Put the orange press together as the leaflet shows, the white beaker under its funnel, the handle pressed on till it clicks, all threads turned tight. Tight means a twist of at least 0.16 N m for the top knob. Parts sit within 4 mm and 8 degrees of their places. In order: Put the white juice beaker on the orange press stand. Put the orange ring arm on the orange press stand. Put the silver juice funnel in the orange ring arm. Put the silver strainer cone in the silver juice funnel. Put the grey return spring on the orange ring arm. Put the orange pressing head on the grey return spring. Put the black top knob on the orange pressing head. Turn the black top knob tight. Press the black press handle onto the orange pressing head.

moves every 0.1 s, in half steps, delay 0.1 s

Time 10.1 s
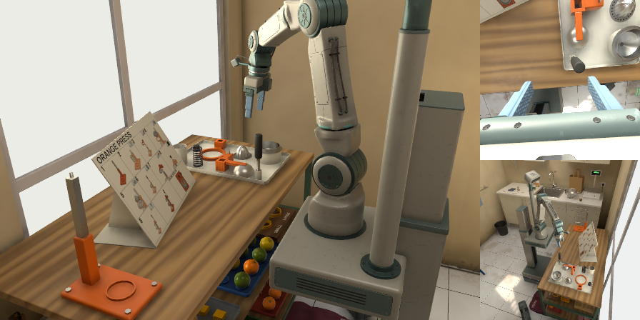C524 R506614594488599505544500590082e545529513

R403526564508504512500
R403528564508504512500
R403530564507506514500
R405530565507506514500
R408532563507506514500
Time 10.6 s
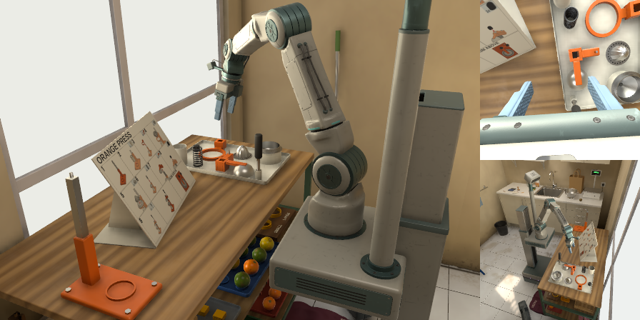C524 R480621610478597511547500588082e527538527

R406534563508504512500
R406536563509504512500
R408540561509506512500
R412544562507506514500
R414552561508504512500e450572548
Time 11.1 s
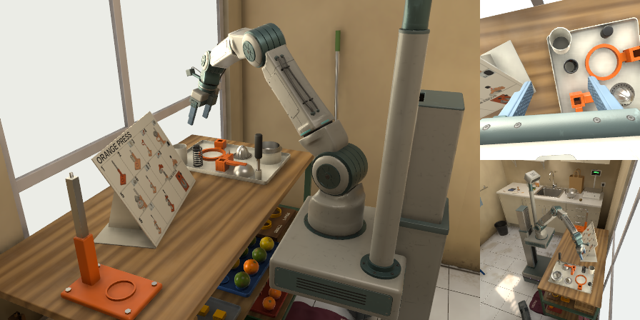C524 R455631626469593518551500586082e514553541

R420560556506504510500
R433572544505504507500
R449578536505504507500
R472570524
R490552510
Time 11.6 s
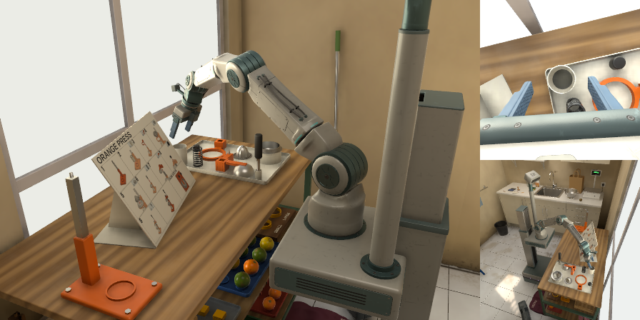C524 R439650637464590523553500585082e504572551

R499528504
hold
R500500500
hold
hold
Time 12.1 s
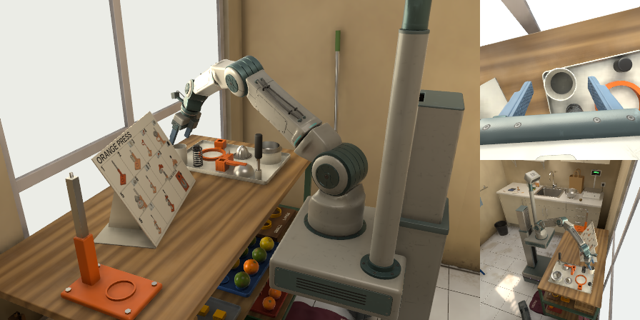C524 R439653637463590523553500585082e503573552

hold
R495514505
R488532508
R490552506
R497558503
R500550500
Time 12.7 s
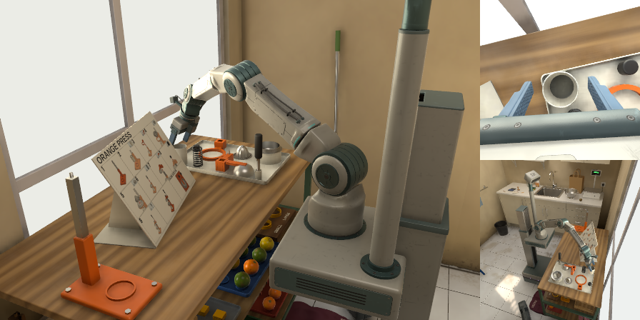C524 R437661638464590523553500585082e502579555

R500536500
R500516498
hold
hold
R500500500500500500469
